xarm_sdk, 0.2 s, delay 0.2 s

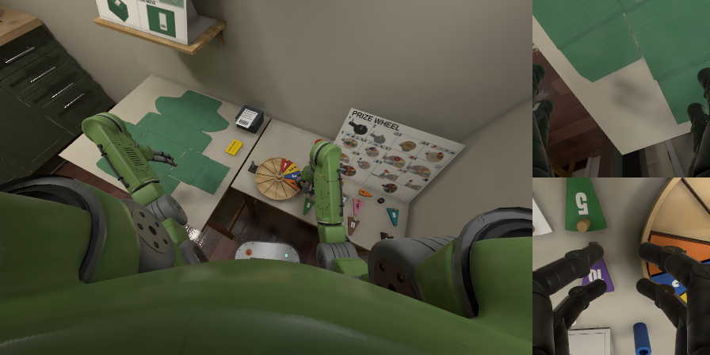R 407 -152 74, 0 1 -100, 41 91 1, 28, tips 18 -22 147, 18 22 147, -18 22 146, -18 -22 146. L 399 485 146, 0 0 -100, 64 -77 0, 126, tips 18 74 147, 18 -74 147, -18 -74 147, -18 74 147. Base. Camera 94 6 794, 43 3 -90, 8 -100 0
right.set_servo_cartesian([406.6, -152.2, 74.3, 179.3, -0.2, 155.8])
right.set_gripper_position(192)
right.move_thumb(18.5, -22.3, 146.8)
right.move_index(18.4, 22.2, 146.6)
right.move_middle(-18.4, 21.8, 146.4)
right.move_ring(-18.4, -22.1, 146.4)
left.set_servo_cartesian([398.7, 485.2, 146.3, 179.9, 0.0, 40.0])
left.set_gripper_position(850)
left.move_thumb(18.4, 74.0, 146.6)
left.move_index(18.4, -74.1, 146.5)
left.move_middle(-18.4, -74.1, 146.5)
left.move_ring(-18.4, 74.1, 146.5)
base.move(0.0, 0.0, 0.0)

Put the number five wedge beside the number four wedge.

right.set_servo_cartesian([383.3, -169.5, 58.0, 180.0, -0.1, 191.8])
right.set_gripper_position(191)
right.move_thumb(18.5, -22.5, 147.0)
right.move_index(18.4, 22.4, 146.6)
right.move_middle(-18.4, 22.8, 146.3)
right.move_ring(-18.4, -22.0, 146.4)
left.set_servo_cartesian([398.7, 485.2, 146.3, 179.9, -0.1, 40.0])
base.move(0.0, 0.1, 0.0)
